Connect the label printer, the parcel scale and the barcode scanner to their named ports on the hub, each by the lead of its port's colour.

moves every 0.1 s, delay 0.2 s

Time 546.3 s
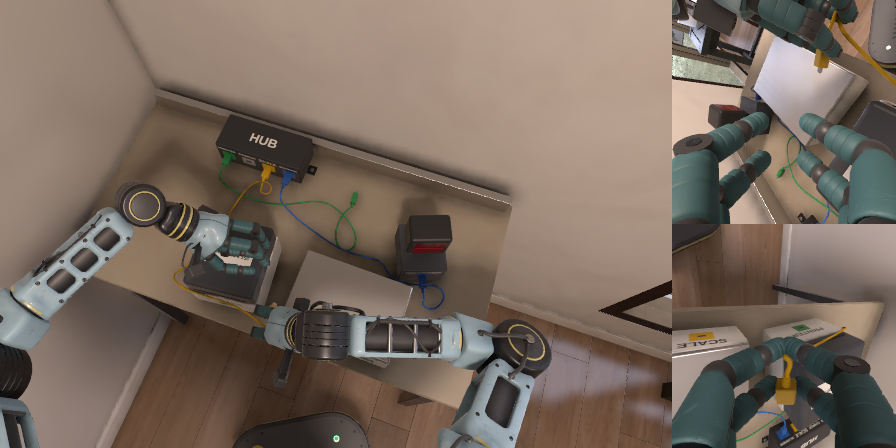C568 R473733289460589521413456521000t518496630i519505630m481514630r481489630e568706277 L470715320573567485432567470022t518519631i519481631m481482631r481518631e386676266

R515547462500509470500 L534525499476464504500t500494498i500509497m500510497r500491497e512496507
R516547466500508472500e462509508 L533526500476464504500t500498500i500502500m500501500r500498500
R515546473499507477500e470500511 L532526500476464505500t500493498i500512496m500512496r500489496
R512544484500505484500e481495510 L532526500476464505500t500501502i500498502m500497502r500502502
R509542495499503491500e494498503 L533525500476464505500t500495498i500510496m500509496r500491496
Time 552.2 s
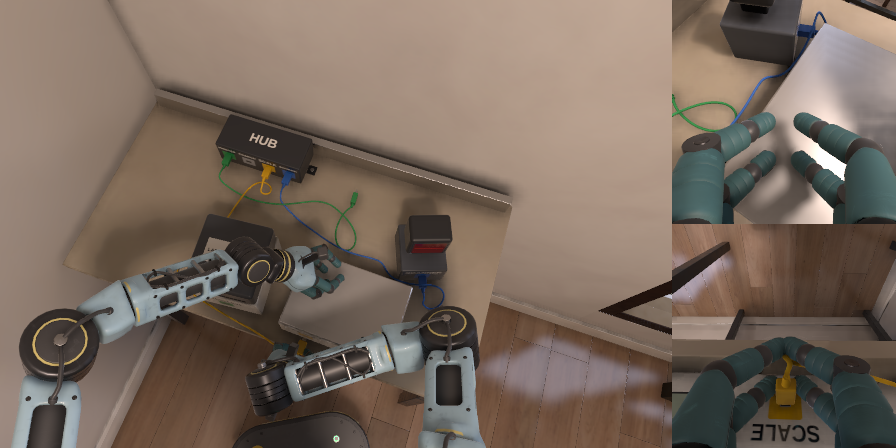C568 R484768282513594532406502533000t518496630i519505630m481514630r481489630e551709282 L501749322563576512519500402014t519515631i519485631m481485631r481514631e411674274

R502500506
R503500507 Lr500509503
R503500508
R504500510
R504501511 Lm500495502
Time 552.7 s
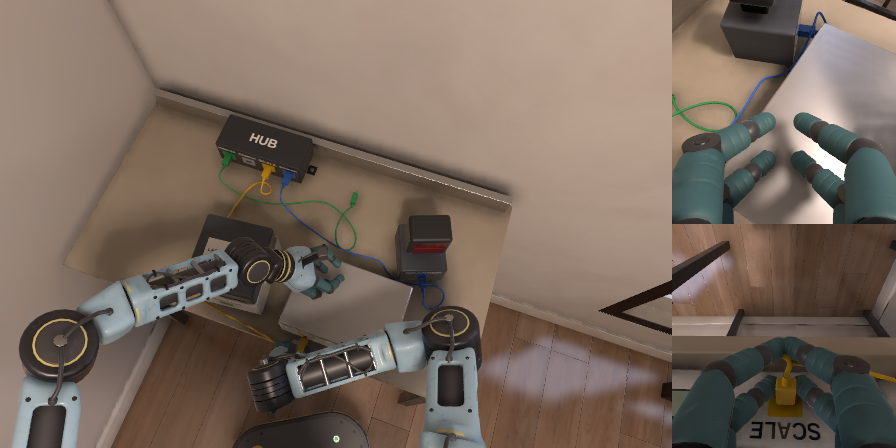C568 R485768283513594532405502532000t518496630i519505630m481514630r481489630e552709282 L501749322564576513519500402014t519515631i519485631m481485631r481514631e411674274

R504501512501500500500 Lr500510503
Lm500495502
L500512499r500511503
R504500510
L500513500
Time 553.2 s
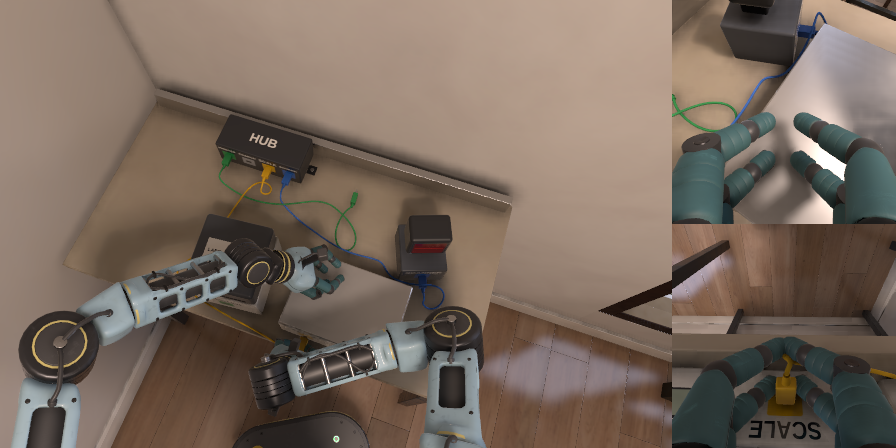C568 R485768284513594532405502532000t518496630i519505630m481514630r481489630e553708282 L501749322564576513519501402014t519515631i519485631m481485631r481513631e411674274

Lr500512503
hold
Lr500512504
R502501506 Lr500512504
R501501504
R500500502 Lr500513504
R500500500
